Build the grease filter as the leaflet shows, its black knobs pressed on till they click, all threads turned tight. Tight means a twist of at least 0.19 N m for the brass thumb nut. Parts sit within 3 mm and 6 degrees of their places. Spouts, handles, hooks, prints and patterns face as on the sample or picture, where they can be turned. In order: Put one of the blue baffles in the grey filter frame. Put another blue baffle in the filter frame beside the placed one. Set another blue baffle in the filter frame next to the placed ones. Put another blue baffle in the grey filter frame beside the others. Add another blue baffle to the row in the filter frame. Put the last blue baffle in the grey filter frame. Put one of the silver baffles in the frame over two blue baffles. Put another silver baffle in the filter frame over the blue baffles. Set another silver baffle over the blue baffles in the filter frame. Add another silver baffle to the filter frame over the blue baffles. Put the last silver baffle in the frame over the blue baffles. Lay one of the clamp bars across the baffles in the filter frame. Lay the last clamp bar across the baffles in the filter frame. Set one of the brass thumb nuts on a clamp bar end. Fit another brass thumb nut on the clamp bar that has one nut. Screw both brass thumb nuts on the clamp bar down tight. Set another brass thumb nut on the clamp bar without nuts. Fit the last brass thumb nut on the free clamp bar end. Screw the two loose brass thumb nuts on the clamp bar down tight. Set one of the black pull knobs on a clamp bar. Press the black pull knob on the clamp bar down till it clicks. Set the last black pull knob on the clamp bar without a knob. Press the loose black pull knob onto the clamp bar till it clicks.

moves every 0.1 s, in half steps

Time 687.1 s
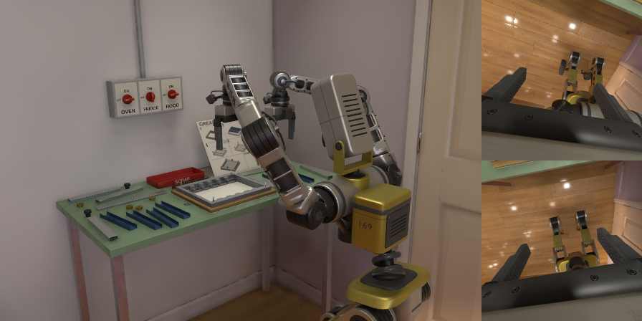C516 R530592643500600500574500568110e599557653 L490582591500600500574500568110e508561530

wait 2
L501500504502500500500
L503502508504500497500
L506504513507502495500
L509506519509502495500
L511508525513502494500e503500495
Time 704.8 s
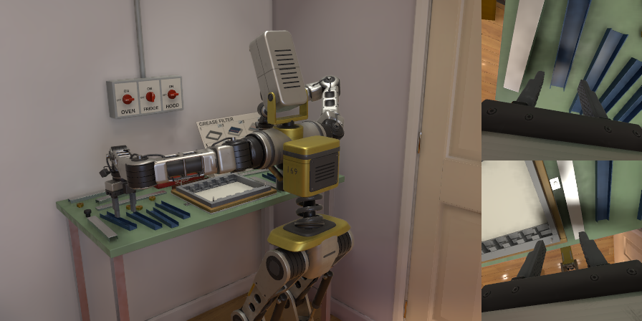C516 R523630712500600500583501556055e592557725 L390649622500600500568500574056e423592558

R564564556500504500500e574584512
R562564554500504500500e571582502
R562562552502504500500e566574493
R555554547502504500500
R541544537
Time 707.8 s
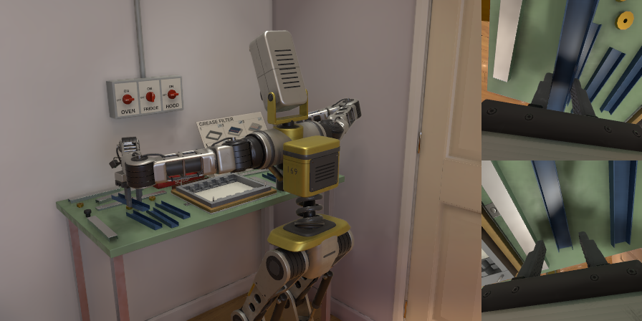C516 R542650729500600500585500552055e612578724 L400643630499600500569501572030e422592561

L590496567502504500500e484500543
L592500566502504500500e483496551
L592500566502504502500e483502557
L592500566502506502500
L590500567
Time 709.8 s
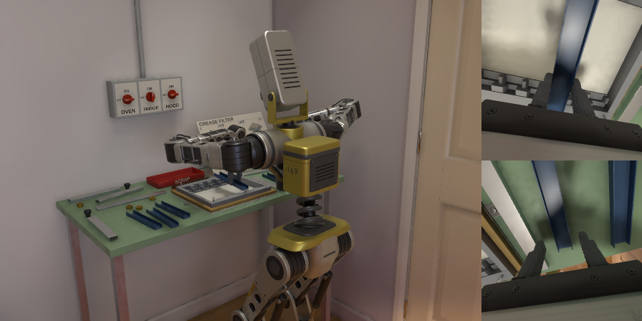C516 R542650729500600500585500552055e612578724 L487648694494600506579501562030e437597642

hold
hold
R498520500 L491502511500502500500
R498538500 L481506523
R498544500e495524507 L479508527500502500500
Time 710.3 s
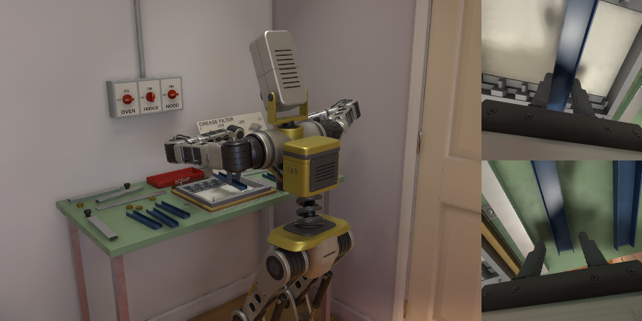C516 R542654729500600500585500552055e611579725 L485648696494600507579500561030e437597641

R498538500502500502500e499528504 L483508521
R500530500 L491512511
R500520500 L496518503
R500510500 L502518498500500498500
L505514493498500498500
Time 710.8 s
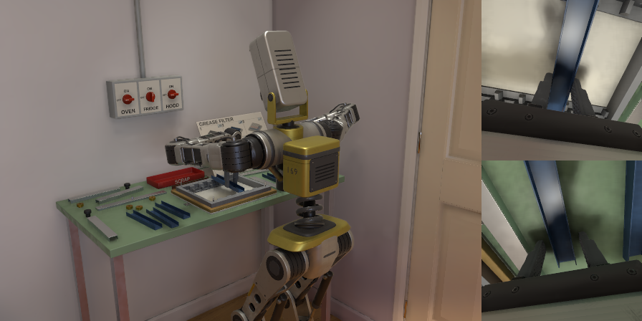C516 R542661729500600501585500552055e610583726 L483652699495600507580500561030e438599641

L503510495495500497500
L502512498493500495500
L500522500491500493500
L500526500493500493500
L500518500495500497500
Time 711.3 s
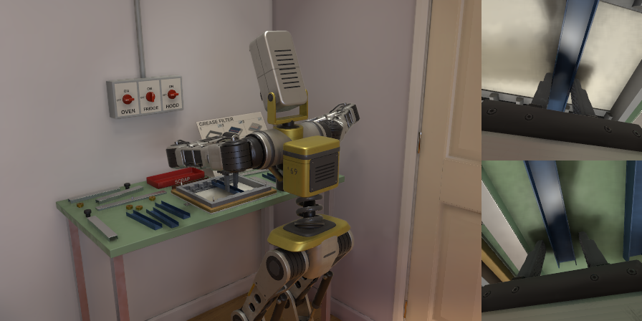C516 R542661729500600501585500552055e610583726 L483657699500600501580500560030e439602642

L500506500
hold
hold
R500500500500500500460 L500500500500500500510
R500500500500500500460 L500500500500500500504
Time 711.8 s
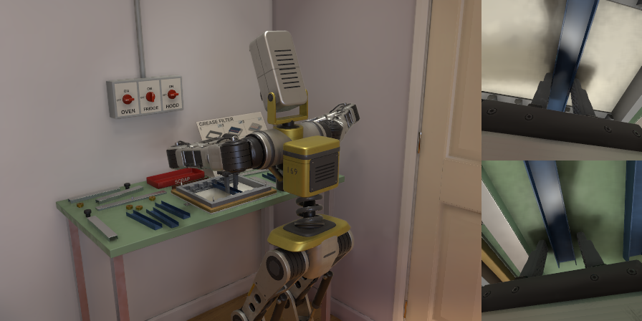C516 R542661729500600501585500552034e610583726 L483658699500600500580500560041e439603642

R500500500500500500460
R500500500500500500490
R500486500500500500490 L500488500
R500460500500500500490 L500468500
R491434495 L493444493
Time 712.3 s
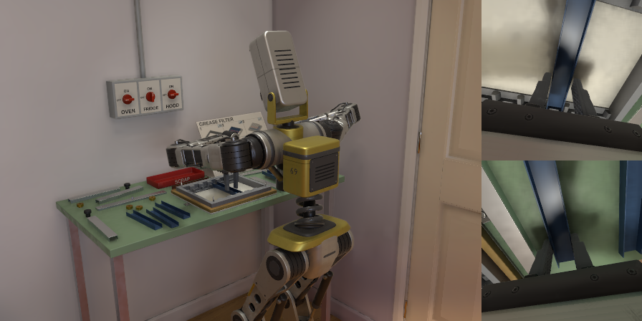C516 R542655729500600500585500552030e611583725 L483653698500600500580500560034e439601642

R478418489 L481426480
R456428476502498500500 L460434459500498500521
R434454460502494502500 L441462435500496500500e443478433
R416480449504494501500 L426486419
R412494445505494503500e404470525 L422496416498496500500
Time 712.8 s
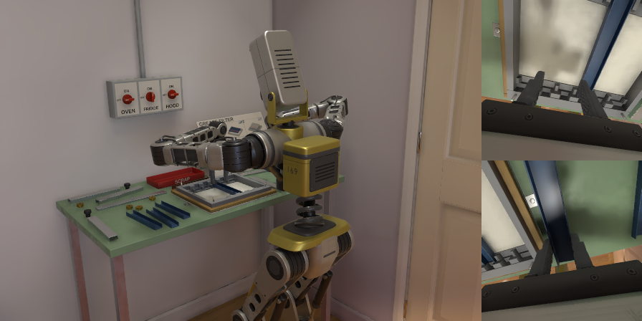C516 R526642719499600503583499555030e600575729 L469642684500600501578500562055e427595629

R410500446505494503500e395472518 L424502415498496500500
R412500447503494504500e394478510 L424502415500496500500
R412504447503494504500e396486504 L424500415500496500500
R412510449505494505500e397494498 L424500415498496500500
R423518454505494503500e404502493 L424506417498496500500
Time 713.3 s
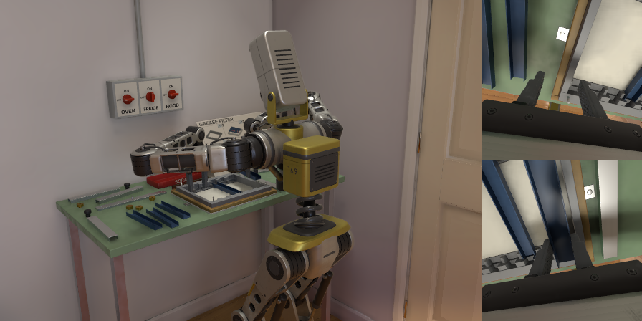C516 R503644705496600506580499560030e571570732 L449642661500600500576500565055e417595600

R436524462503496504500e422506490 L424516419500494500500
R456520476 L434526426
R480510489500498502500 L448534441498498500500
L465530462498498500500
L483516482
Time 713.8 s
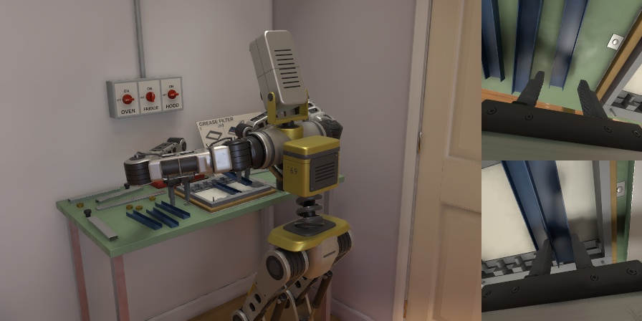C516 R495648701495600507579500561030e559572730 L436649646500600500574500567055e417596576

hold
hold
hold
R502508500 L500522502
R504518499 L502542500
R502524498 L502548500
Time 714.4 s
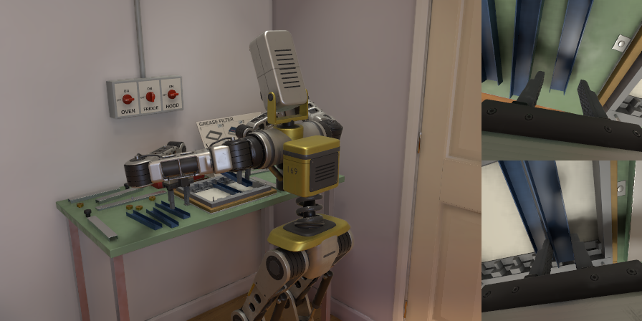C516 R496649701495600507579500561030e559573730 L435654645500600500574500567055e418597576

R500522498 L500538500
R501518496 L500528500
R505514495 L500520500
R505510495495500497500 L500510500
R502510498491500493500
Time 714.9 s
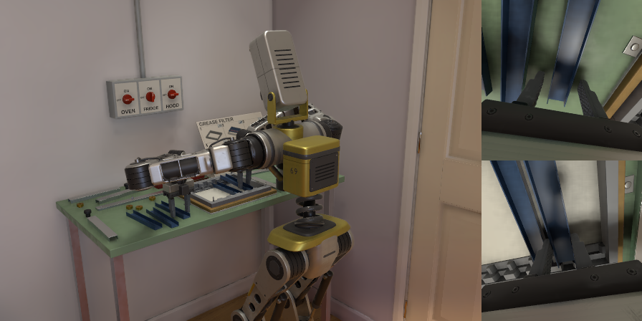C516 R496654700495600506579500561030e558575730 L435661646500600500574500567055e418599576

R500518500491500493500
R500524500493500495500
R500518500
R500506500498500498500
hold
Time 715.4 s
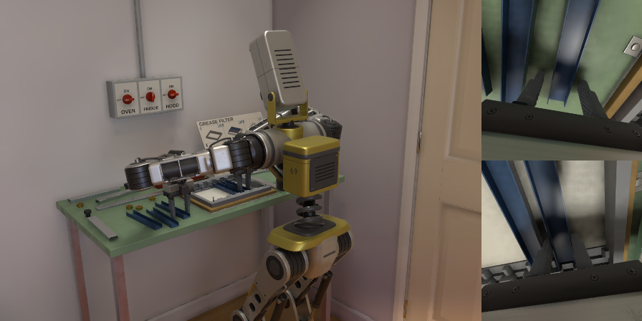C516 R496658700500600500579500562030e557578731 L435660645500600500574500567055e418599576

hold
R500500500500500500510 L500500500500500500460
R500500500500500500504 L500500500500500500460
L500500500500500500462
hold
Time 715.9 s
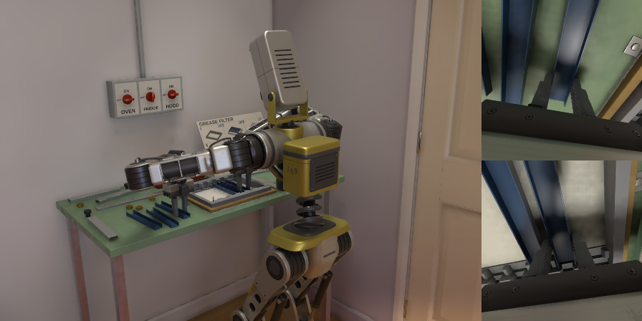C516 R496658700500600500579500562034e557578731 L435660645500600500574500567030e418599576

R500496500 L500496500
R500480500 L500470500
R502458502 L503440504
R515436508 L516420516500502500500
R533428518500500500491 L533418532502502502500e492476545
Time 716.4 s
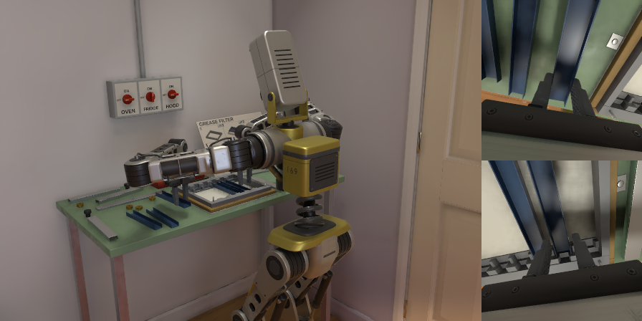C516 R498648701499600500579500562034e560574731 L438648648500600500574500567030e417597577

R559448534500502500500 L553442551503504504500e492484574
R581474546 L572472567503504504500e495496598
R592492552500504498500 L579492576502504502500e503502611
R594498552 L581498578504504501500e511502610
R594500552500504500500 L581500578506504503500
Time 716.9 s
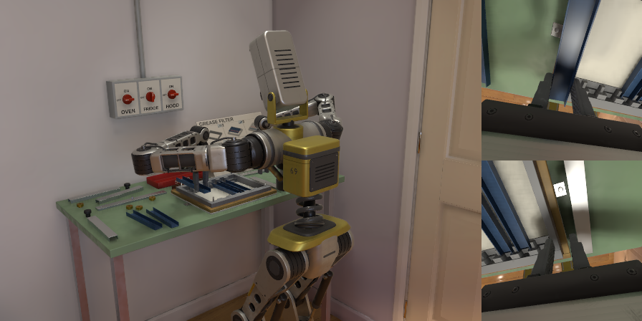C516 R520642714500600500580500560025e586573732 L457642666497600503577500564030e417595602

R594500552e610518477 L581502578505504503500
R594500552500502498500 L579508576505504503500
R594500552500502498500 L576516572504504501500
R594502552500504498500 L565522562504504501500
R594504552 L551524548504502501500
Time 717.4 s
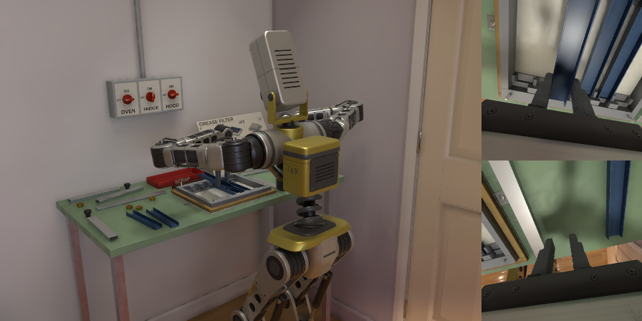C516 R543642726500600499582501558025e615580723 L475645683495600505579501562030e427597629

R590512552502504500500 L528518527
R585520549
R574530540
R557532531500502498500
R530522516
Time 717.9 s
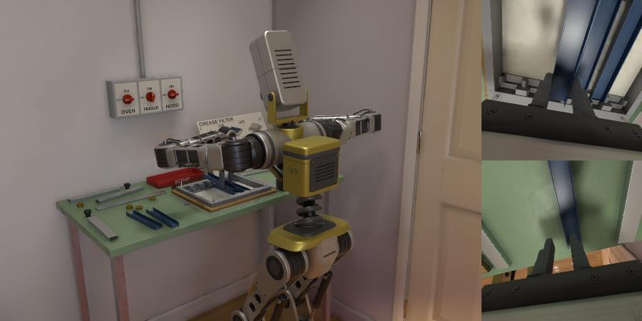C516 R564648738500600500583500556025e631589711 L478647687495600507579500562030e430598632

R509508505
hold
hold
hold
hold
R500520500 L500508500
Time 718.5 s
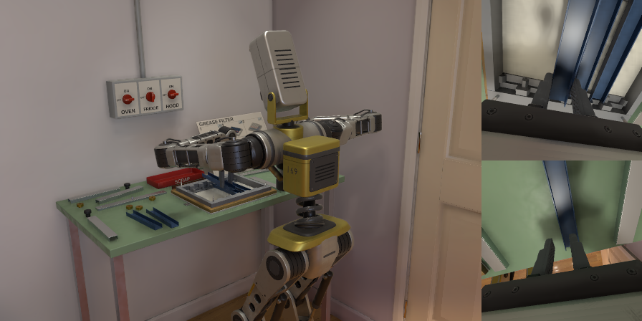C516 R565649738500600500583500556025e631589711 L478647687495600507579500562030e430598632

R500540502 L500518500
R500546502 L500524500
R498538500 L502524500
R500528498 L503518495
R500520500 L505512493500502500500
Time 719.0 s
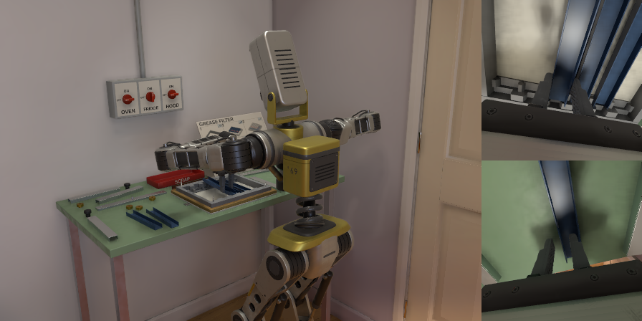C516 R565658739500600500583500556025e630590712 L478652686495600506579500562030e430601632

L503510495495502497500
L502512498491500493500
R500500500 L502520500491500493500
L500524500493500495500
L500518500495500497500
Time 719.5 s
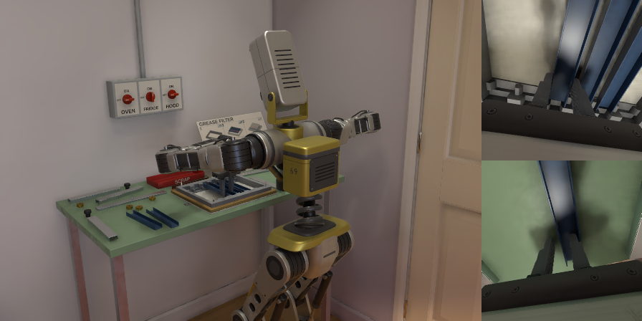C516 R565660739500600500583500556025e630590712 L479657686499600501579500561030e431604632

hold
hold
hold
R500500500500500500475 L500500500500500500510
L500500500500500500505
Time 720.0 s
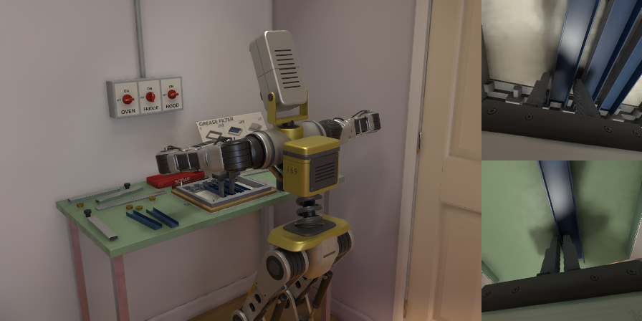C516 R565660739500600500583500556001e630590712 L479658686500600500579500561040e431605632

hold
hold
R500484500 L500488500e498486502
R500456500 L500468500
R489430495 L493444493
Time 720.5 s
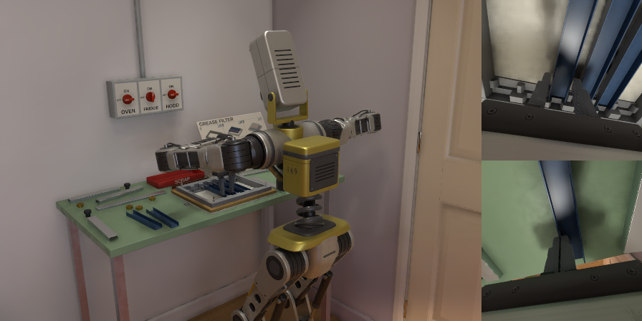C516 R565654739500600500583500555001e630590711 L479654686500600500579500561035e431602632

R472418484502500502500 L481428482
R446430471502498502500 L461434465500498500511
R422460458502498502500 L440460444
R407486452502496502500e432454552 L424484430498496500500
R402496449504496501500 L421498424
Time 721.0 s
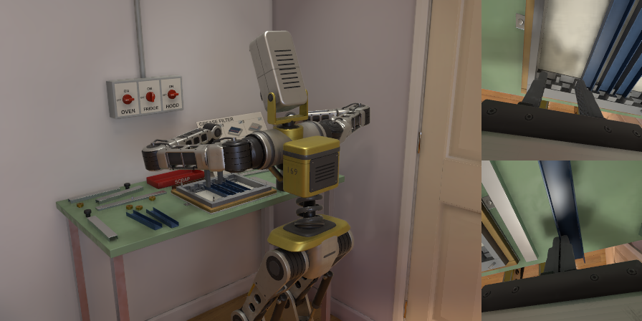C516 R549643730499600502582500557001e621583719 L467642675500600500578500563046e422596619

R402496449504498501500 L421500424500496500500
R402502447503498504500 L421500426500496500500e473488389
R400502449503496504500 L421500426
R400500449503496504500 L421500424498496500500
R402504449503496504500 L421502424
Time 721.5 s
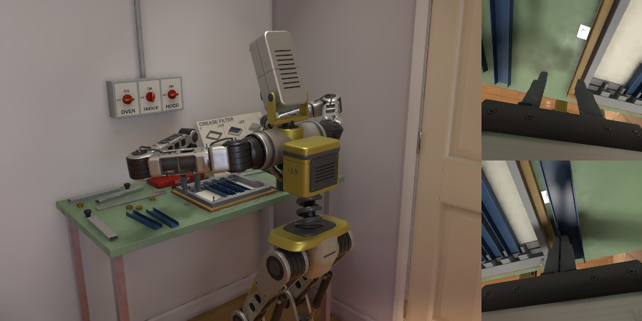C516 R523643716497600505580499559001e593573731 L446642655500600500576500565046e416595589

R404510450 L419500426500496500500
R413516455503498504500e394492504 L421500426500496500500
R428522463503498504500e411496498 L421502424
R452520476 L421508426498496502500
R478512489 L424516428
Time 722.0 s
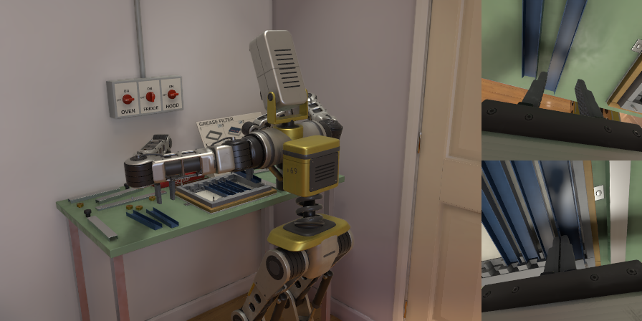C516 R502647705495600507579500561001e568572732 L423643633500600500573500568046e421592563

L433526436500496500500
L444532447
L463528465
L484514486
L498504498
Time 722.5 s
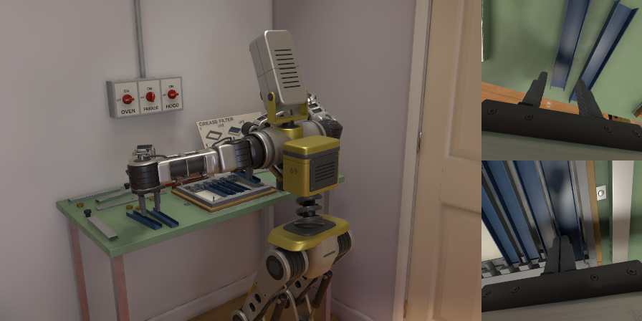C516 R502647705495600507579500561001e567572732 L413649623500600500573499569046e426591552

hold
L500500500
R500504502 L500510500
R502514502 L500532500
R502522502 L500546500
R500524502502498500500 L502544500
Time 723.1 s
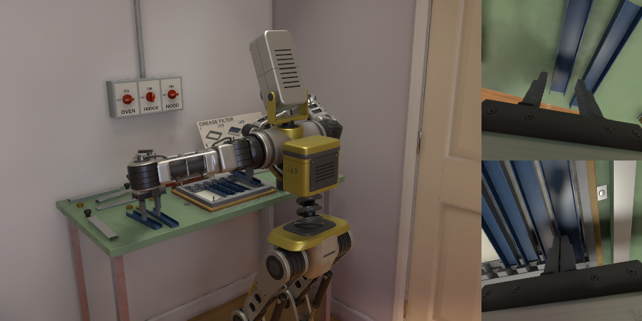C516 R502650706495600507579500561001e567574732 L413655623500600500573500569046e426592552

R500520500 L500534500
R503514495500500500500 L500524500
R505510493496500499500 L500514500
R503510495493500495500
R500516500491500493500
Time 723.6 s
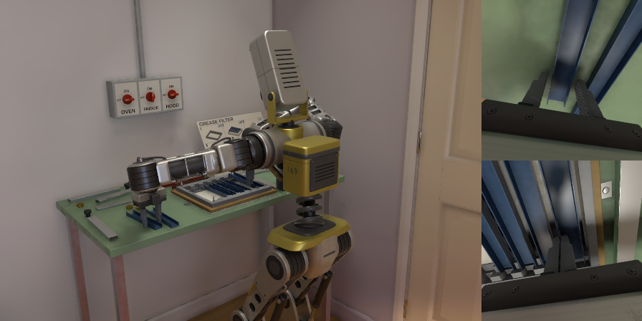C516 R503654705496600505579500561001e566576732 L413660623500600500573500569046e426593553

R498524500491500493500 L500500498
R498522502
R500510502498500498500
hold
hold
